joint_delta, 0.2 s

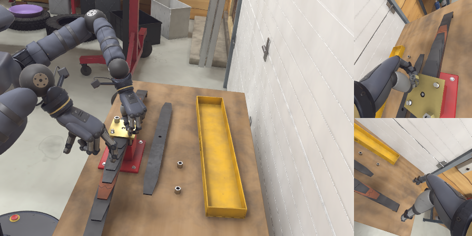R joints 108 62 -67 109 -96 99 -135, 491 -289 320, 0 0 -100, 100 0 0, 96, tips 15 -12 123, 23 106 124, 6 106 125, -10 40 66, -21 39 60. L joints 123 39 -119 111 96 -40 25, 518 75 149, 0 0 -100, -70 72 0, 11, tips 16 -33 124, 24 -59 125, 6 -60 125, -10 -41 57, -22 -41 52. Torso joints 600. Base. Camera 731 -984 892, -4 85 -53, 99 10 8

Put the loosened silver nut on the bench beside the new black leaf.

R499500500501499499501500t500500500i500500500m500500500r500500500l501500500 L530466481541349439827489t501487496i499507498m499508497r500499499l500500500 B500500500
